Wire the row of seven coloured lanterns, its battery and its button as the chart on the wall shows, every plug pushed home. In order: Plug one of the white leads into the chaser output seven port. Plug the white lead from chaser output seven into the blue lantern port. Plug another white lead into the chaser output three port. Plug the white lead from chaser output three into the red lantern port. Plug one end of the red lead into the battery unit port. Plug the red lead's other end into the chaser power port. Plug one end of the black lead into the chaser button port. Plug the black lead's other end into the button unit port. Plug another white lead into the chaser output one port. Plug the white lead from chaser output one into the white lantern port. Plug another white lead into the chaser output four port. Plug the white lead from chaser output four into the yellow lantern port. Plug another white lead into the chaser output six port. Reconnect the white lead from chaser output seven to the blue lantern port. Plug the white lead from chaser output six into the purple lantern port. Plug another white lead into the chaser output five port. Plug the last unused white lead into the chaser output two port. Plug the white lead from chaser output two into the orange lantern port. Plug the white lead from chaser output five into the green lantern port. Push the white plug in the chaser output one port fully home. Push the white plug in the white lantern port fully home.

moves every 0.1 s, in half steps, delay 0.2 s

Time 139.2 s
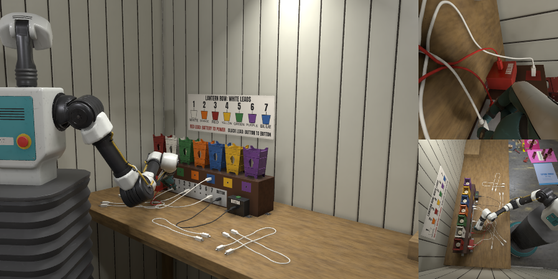C509 R457628684542576550423501564001t516535624i516557625m506545563r490543556l478542551e437599570

R505496506
R505496506
R503496505
R503496505
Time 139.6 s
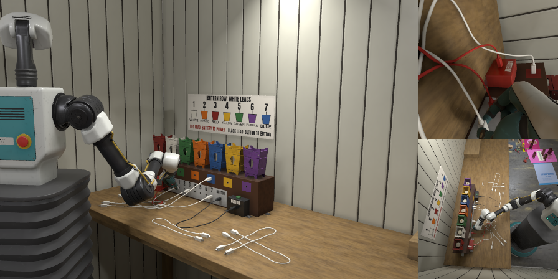C509 R459628685542576550423501564001t516535624i516557625m506545563r490543556l478542551e437599572

R505496504t501513496i502487495
Rt500515495i502485494
Rt501518494i503482493
Rt501520492i504480492
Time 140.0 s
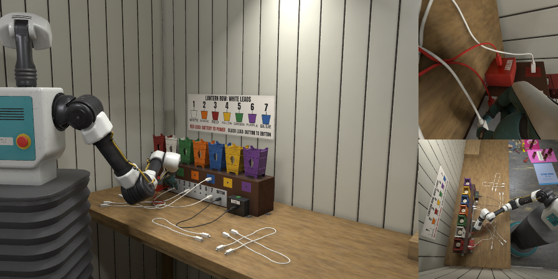C509 R459628686542576550423500564001t517536624i516557625m506545563r490543556l478542551e437598573

Rt501523491i504477490
R501498502t501523490i500476488
R502500507t502522491i497476488
R505498510t504522491
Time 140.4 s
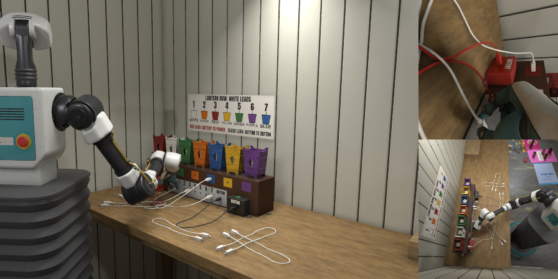C509 R460628686542576550423501564000t515537623i519557626m506545563r490543556l478542551e437598573

R509498511
R514498510i504477489
R516496511
R514496510
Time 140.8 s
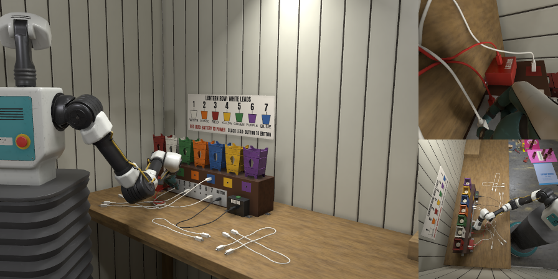C509 R460628687541576550423500564000t518536624i516557625m506545563r490543556l478542551e438598574

R512498510
Rt499522490
hold
Rt498521491i504477490
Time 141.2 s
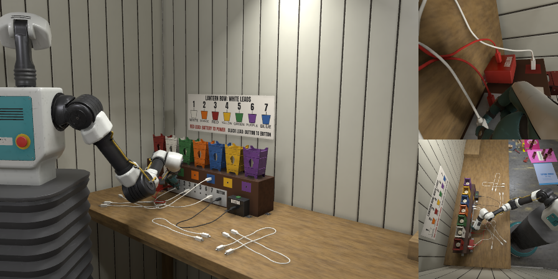C509 R461628688541576550423500564000t519537623i516557625m506545563r490543556l478542551e438597575

R504498501t499510497i502489496
R498496499500500500500t500499500i499500500
R496498499t500497500i499502500
R496498499t500496500i499504500
R497496497t498494500i499506499m500499503r500498502l500499502
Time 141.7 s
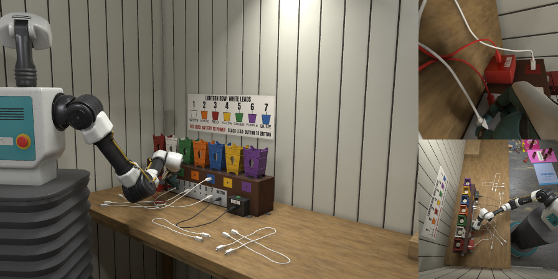C509 R461628687541576550423500564003t519535624i516559626m506545563r490543556l478542551e438597574

R495492496t497495501m500498504r500499504l500499503
R489482488m500499507r501497505l501498505
R479472479t498499501r500499506l501499503
R468460474498494499500m500500503
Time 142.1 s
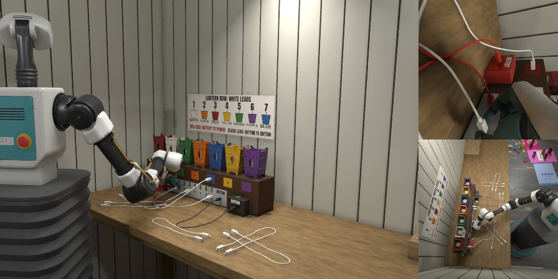C509 R460627686541576550423500564011t517529624i515565625m506543567r490541560l478541554e438598573

R456450473497484497500t499500500m500500502r500501503l500500502
R442444477497468497500i500499501m500500502r500500502
R429444486494454498500m500500502r500500502
R423448492494446498500i500499500m500500502l500500501
